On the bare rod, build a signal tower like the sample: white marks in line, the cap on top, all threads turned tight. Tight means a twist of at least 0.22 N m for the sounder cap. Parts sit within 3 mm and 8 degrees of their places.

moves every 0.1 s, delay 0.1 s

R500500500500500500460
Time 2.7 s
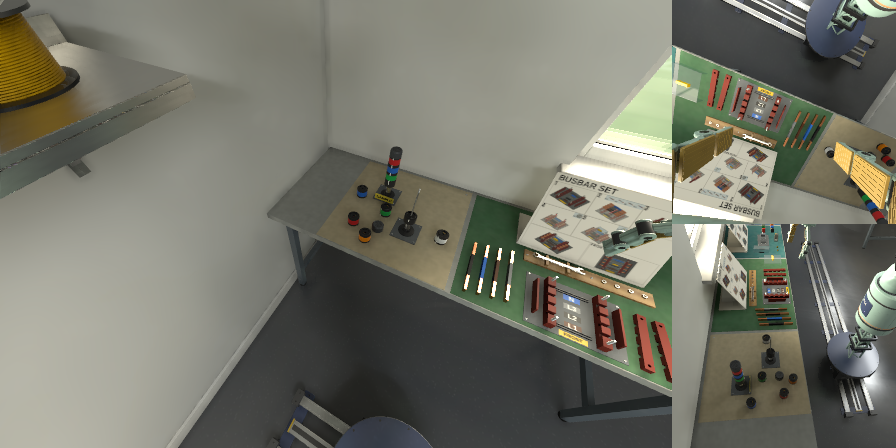C550 R664615322502597525403496522176e598447251

R497501504500499500460
R492503509500497500460
R482508520500493499500
R471512531500489498460
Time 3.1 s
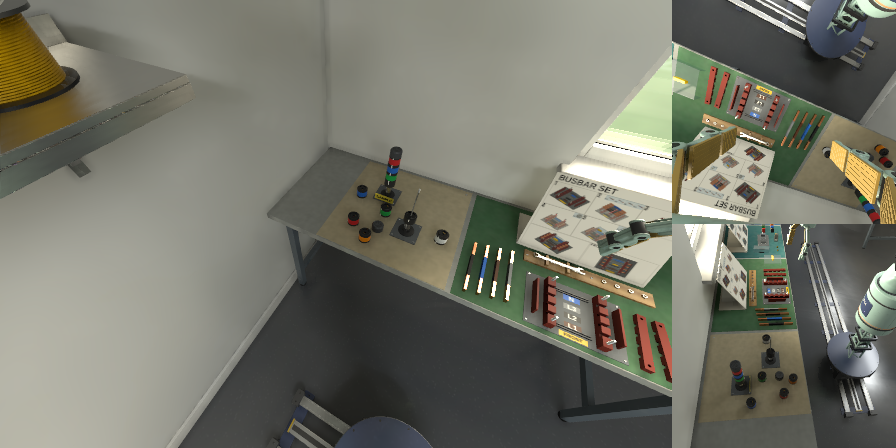C550 R660617326501597525401497517152e598448254

R463515539500486497460
R460515541501484496460
R459515541502483496460
R460515541503483496460
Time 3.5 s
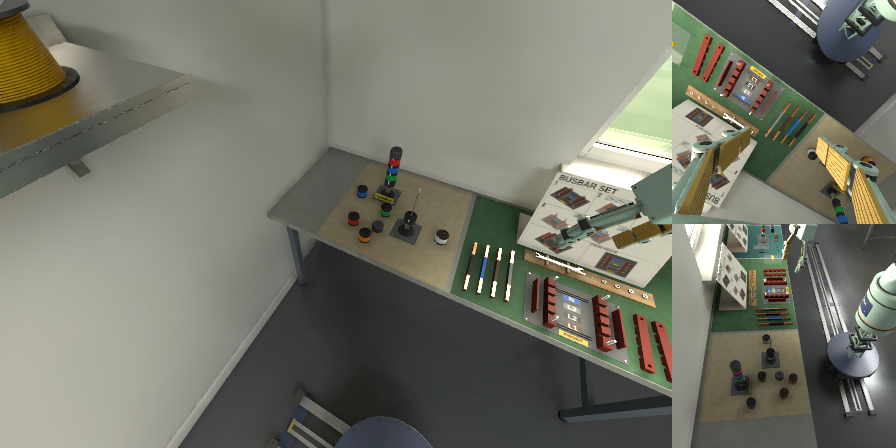C550 R643623344502597524400504494110e593450266

R461515542503482495460
R460515543504482494472
R460515543504482494500
R461515542504481494500
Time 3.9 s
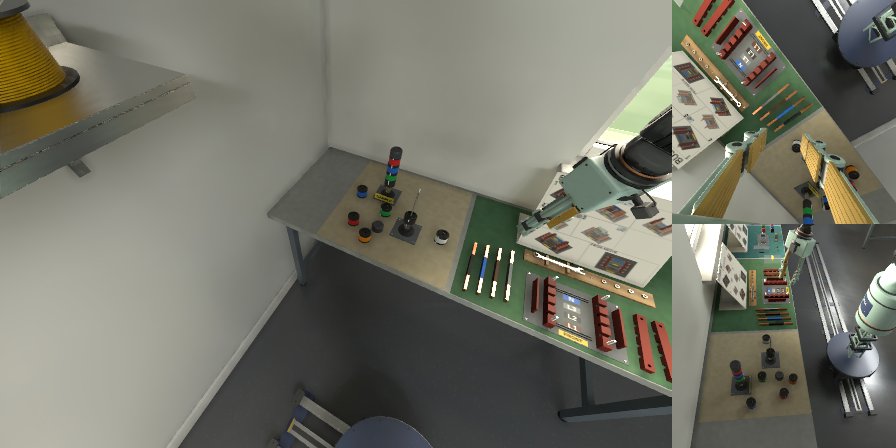C550 R625631362505596528406514468068e587453279

R460515543505481493500
R459515542505481493500
R460515542504481492500
R460514542504482492500
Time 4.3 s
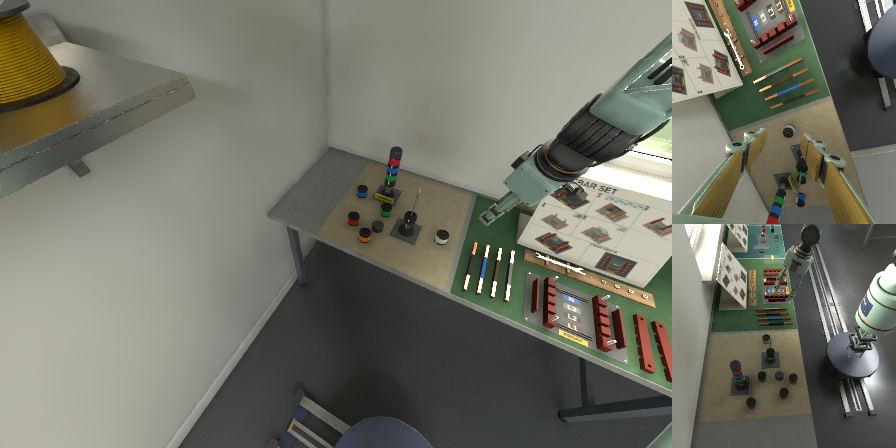C550 R608638379507594534421526444068e580459292

R458512543505482491500
R458512543505483491500
R458511544505483491500
R457509546505483490500
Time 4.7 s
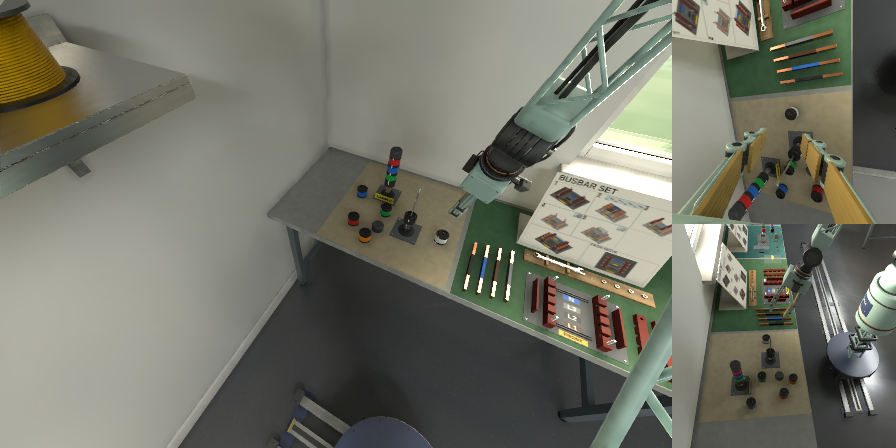C550 R590646396511591541443539428068e570466306

R456509546505483489500
R457511545506483489500
R459514546506483488500
R461515546507483487500
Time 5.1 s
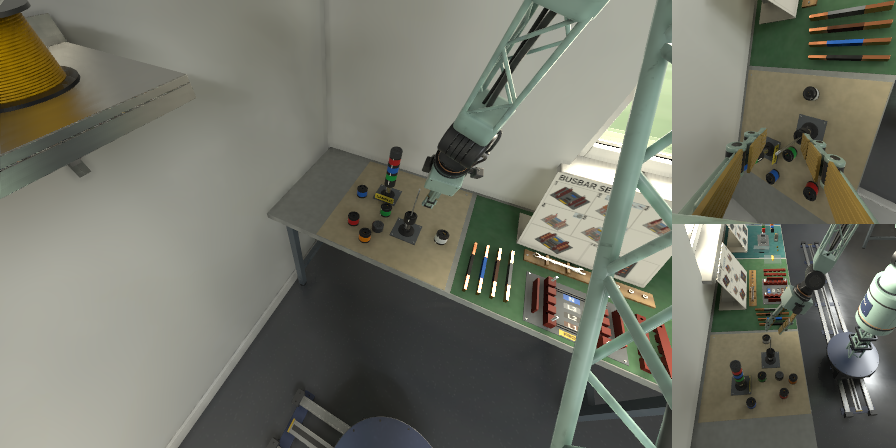C550 R572653414515586549471552419068e556475319

R465516547507483486500
R470517549508484484500
R478516547508486484500
R485514542508489486500
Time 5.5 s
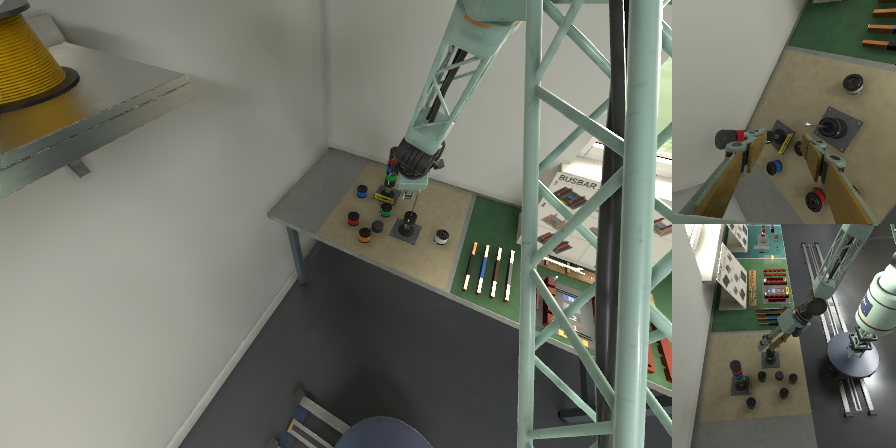C550 R559660434521577560503561421068e544488333

R492510532507492490500
R495507521505495493500
R497503510
R499500504502499499500
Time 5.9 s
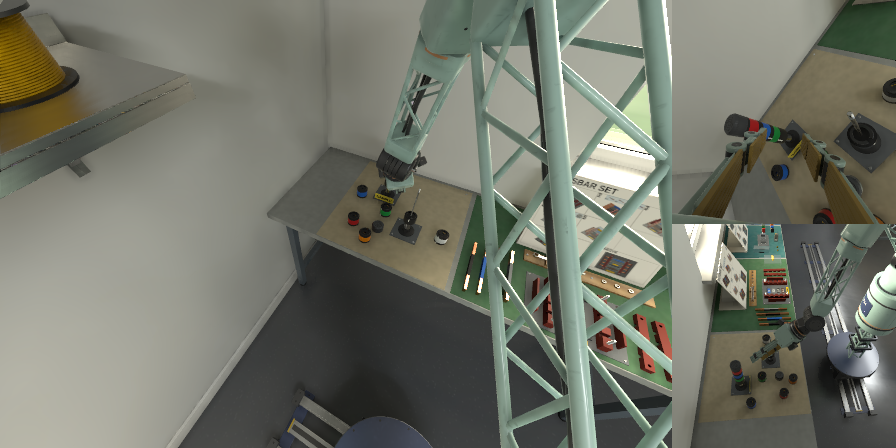C550 R555663444524571566516565425068e539496340

hold
hold
R501501499500499499500
R499505499499497496500
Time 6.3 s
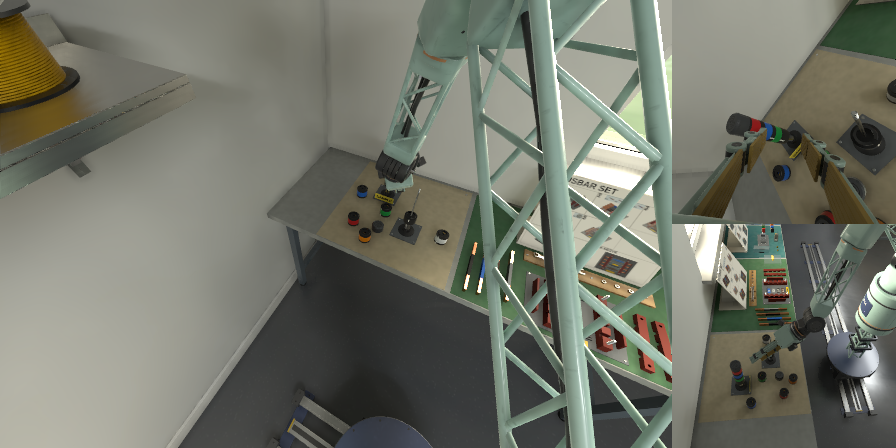C550 R556664444524570567517565426068e539496340

R497510498499494492500
R493518495497490485500
R491525492495485478500
R489529492495483473500
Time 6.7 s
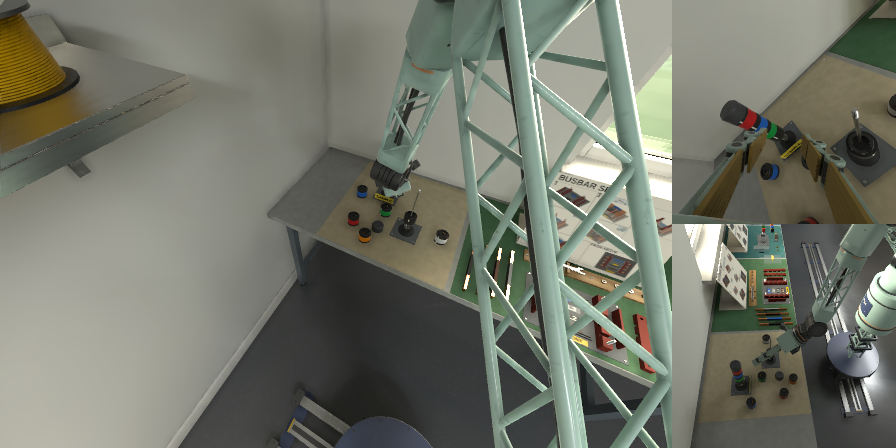C550 R553671442528568568542555428068e534502344

R489531491494482472500
R489531491493483471500
R490529492493484472500
R490527493494486475500
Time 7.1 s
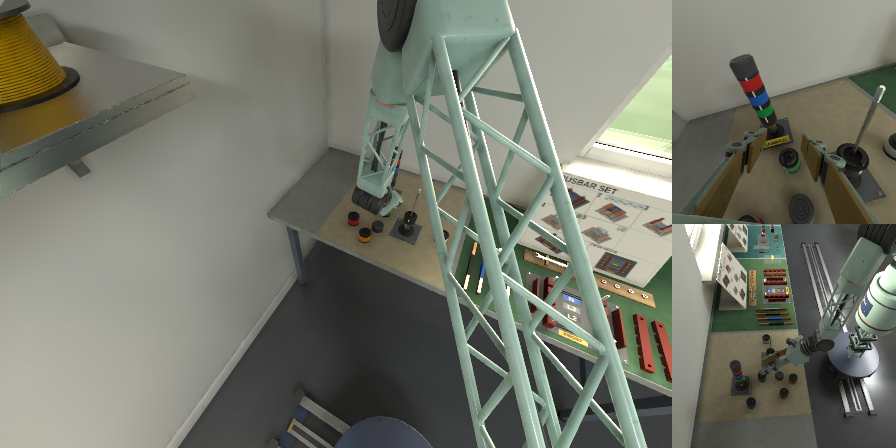C550 R549684439536561570577523440068e523518352

R491523493495489479500
R495517496497493486500
R499513500498497492500
R501507501
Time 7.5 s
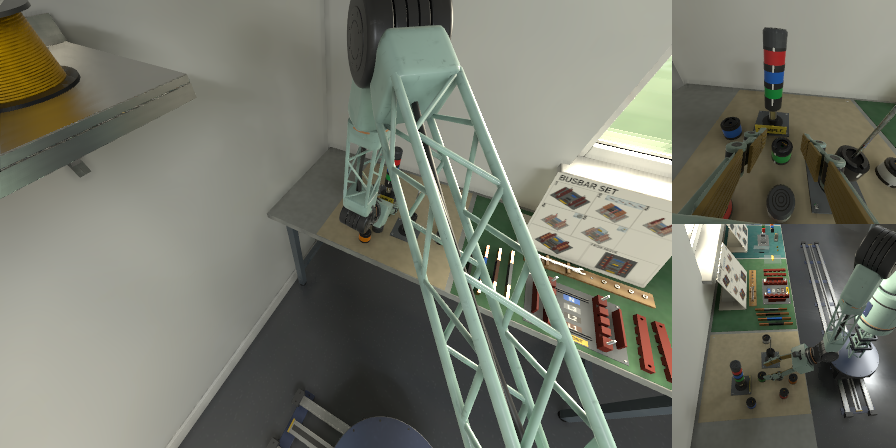C550 R546692437541556572587501450068e516529357

hold
hold
hold
R501506503
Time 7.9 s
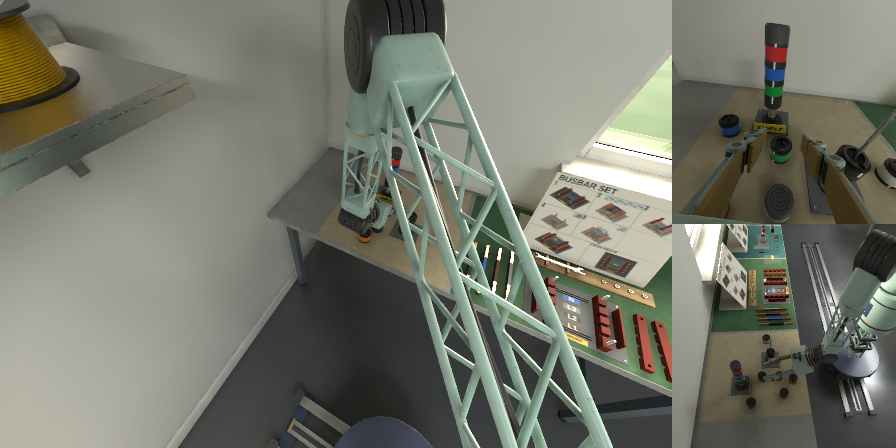C550 R546693437542556572586500450068e516529357

R502512506
R504522510500499500500
R506528512
R506527512
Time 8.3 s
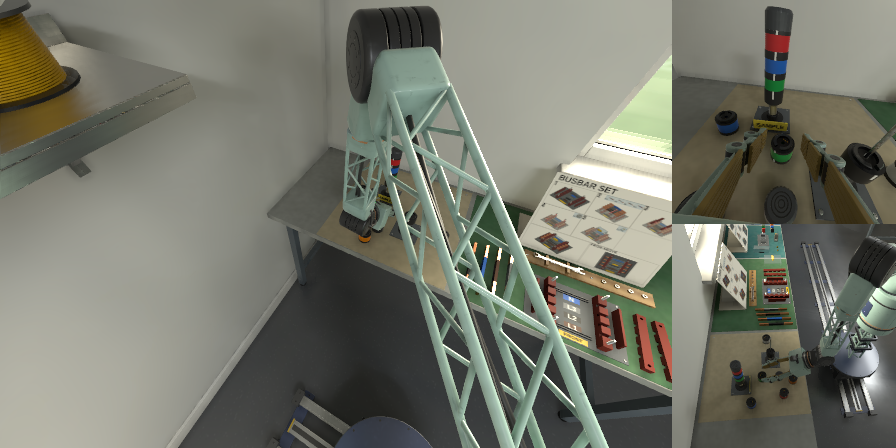C550 R548701441542556572587500450068e517538361

R505523509
R503514506
R502510504
R501503502
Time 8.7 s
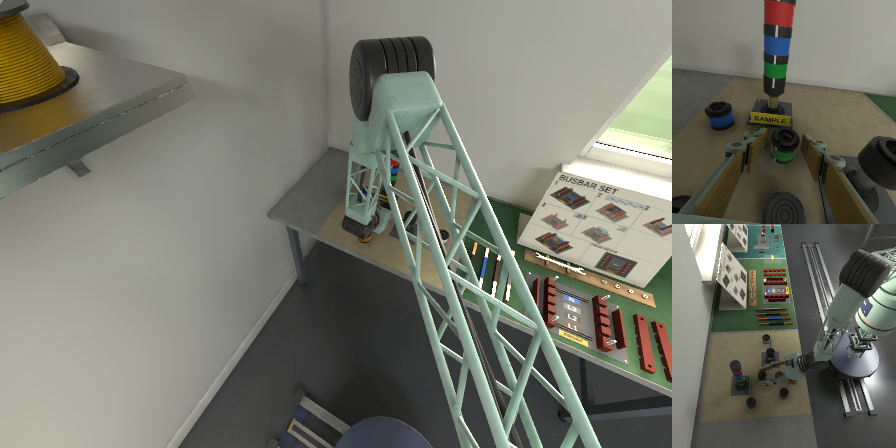C550 R549708444542555572587500450068e518545364

hold
hold
R500500499499500500472
hold
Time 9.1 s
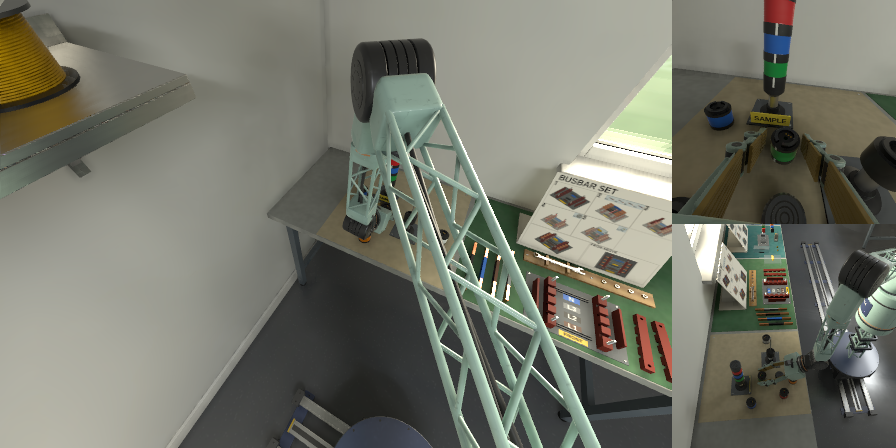C550 R550709444541556572587500450066e519545364

R500500500500500500500
hold
hold
hold
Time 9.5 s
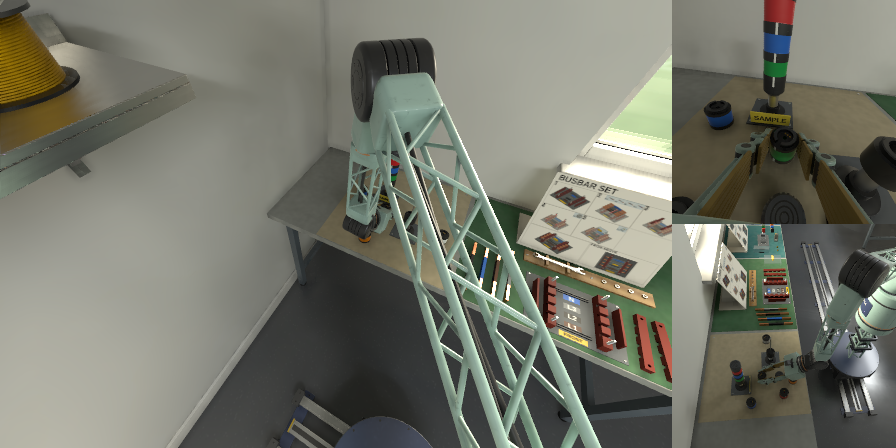C550 R550709444541556572587500450048e519545364

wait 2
R500493500500499500500
R500484500
R501468498500497501500
R501456496499494501500
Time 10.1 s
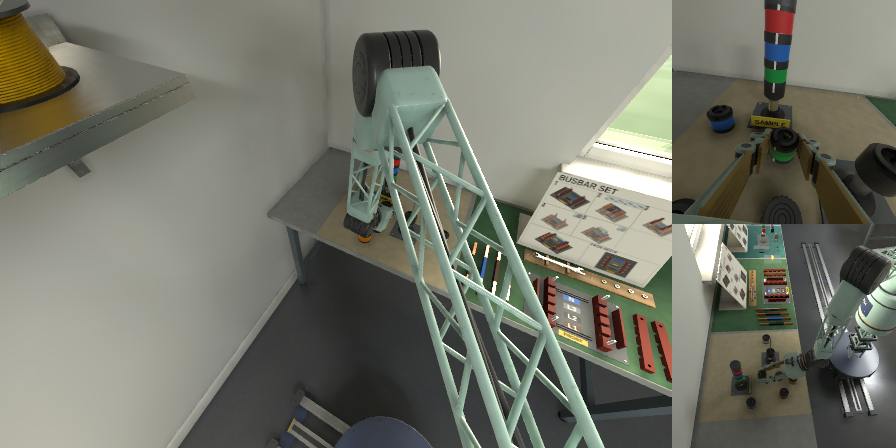C550 R550701444540556573588500452048e521538361

R502449494498492501500
R503448493498491501500
R505448493499490501500
R506448491499489501500
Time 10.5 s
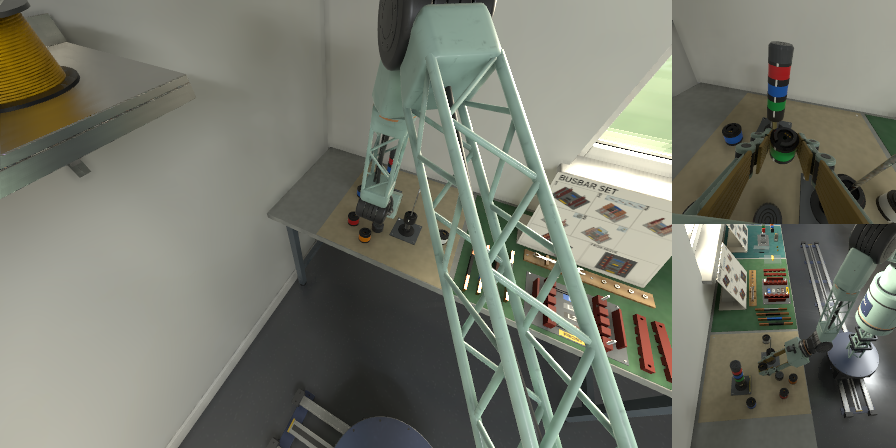C550 R551679441529557577594500465048e530515352

R508449490499488500500
R510450489499487500500
R514453486499486501500
R519458482499485501500
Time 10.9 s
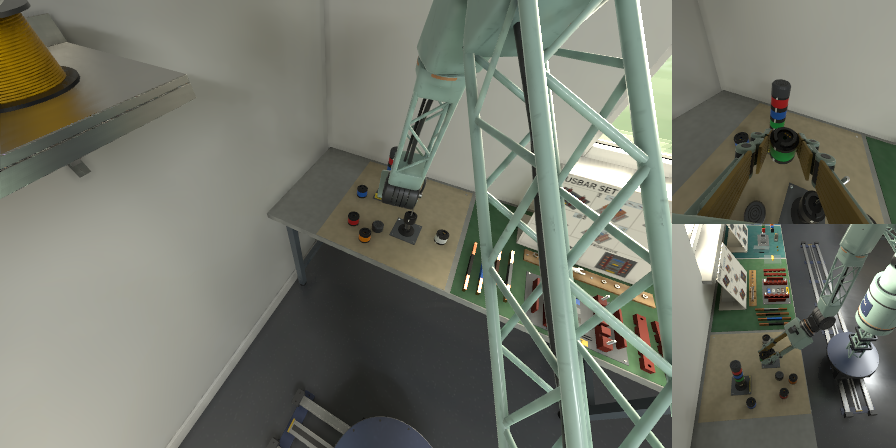C550 R556655435513559580599499485048e544494338

R524466477501484501500
R527475472502484501500
R526484471503486501500
R522491473502489501500
